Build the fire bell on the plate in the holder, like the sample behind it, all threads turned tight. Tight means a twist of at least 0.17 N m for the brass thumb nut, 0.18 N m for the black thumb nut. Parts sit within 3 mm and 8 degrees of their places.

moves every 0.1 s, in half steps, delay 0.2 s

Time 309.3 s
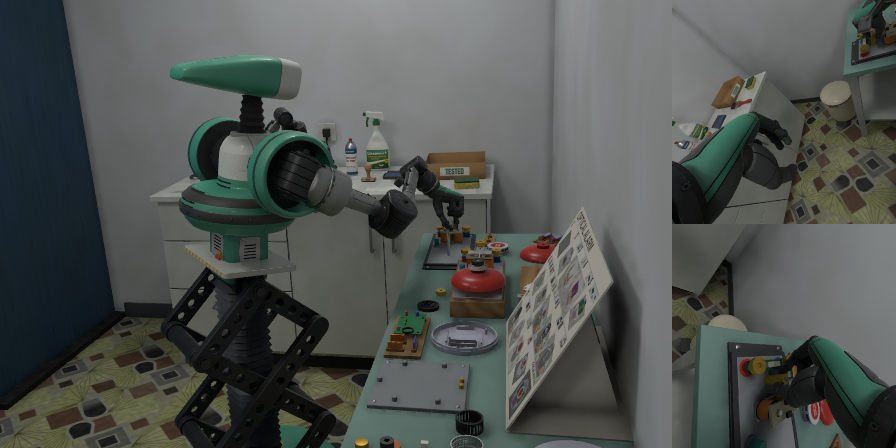C516 R581652744518595475581500558005t515533624i516560625m506545563r490543556l478542551e530615660 L483617801499600500410499457030t515476625i524431626m506431625r490459566l479461559e400624777

hold
Rt501498500m500500501r500499501l500500501
Rt500498500m500498504r500498504
Ri499501500m500497506r500499503l501498505
Rm500499505r500499506l500499503
Ri500501500m500500503l501497504
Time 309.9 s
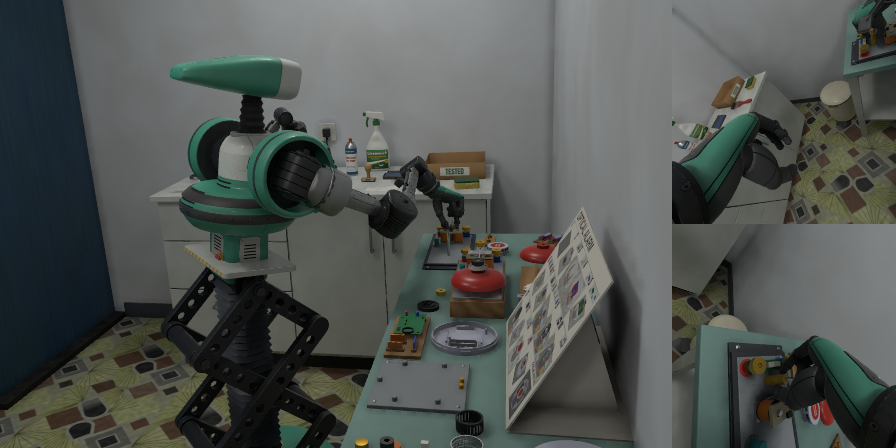C516 R581652744518595475581500558009t515529625i516563625m506543566r490541559l478541553e530615660 L483617801499600500410499457030t515476625i524431626m506431625r490459566l479461559e400624777

Rm500500502r500500502l501498503
Rm500500502r500500502l501499503
Rm500500502r500500502
R500496500m500500502
R500484500m500500502r500500502l500500501
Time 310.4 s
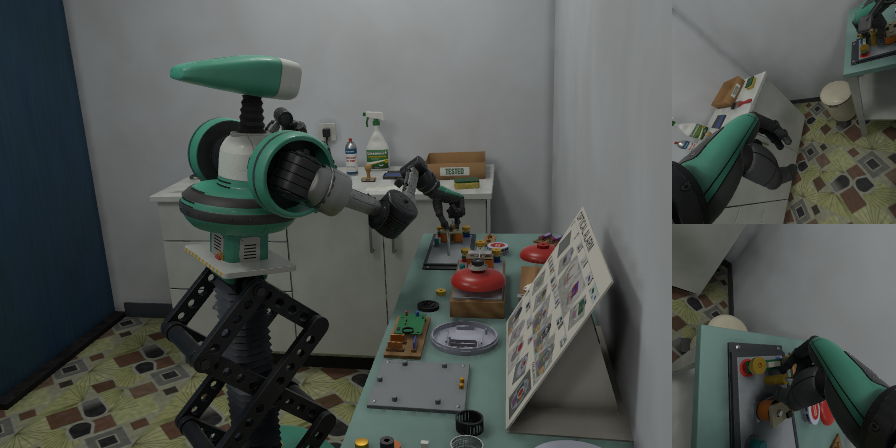C516 R581652744518595475581500558010t515529624i516564625m506543570r490541563l479538558e530615660 L483617801499600500410499457030t515476625i524431626m506431625r490459566l479461559e400624777

R500470500m500500502
R500462500m500500502r500499501
R500464500m500501502
R500478500
